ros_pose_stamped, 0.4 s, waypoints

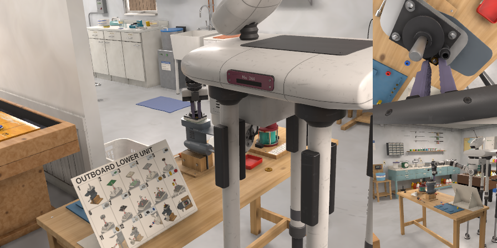R 712 -260 279, 0 0 -100, -64 -77 0, 14. Base. Camera -610 892 858, 73 -60 -33, -65 -75 -7
pose: {position: {x: 0.7119, y: -0.2604, z: 0.2795}, orientation: {x: -0.940, y: 0.341, z: 0.001, w: 0.000}}
gripper: {position: 0.0143}
base: {forward: 0.0000, left: 0.0000, turn_left: 0.000}

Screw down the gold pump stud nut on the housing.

pose: {position: {x: 0.7125, y: -0.2632, z: 0.2792}, orientation: {x: -0.971, y: 0.239, z: 0.002, w: 0.000}}
gripper: {position: 0.0003}
base: {forward: -0.0001, left: -0.0002, turn_left: 0.000}
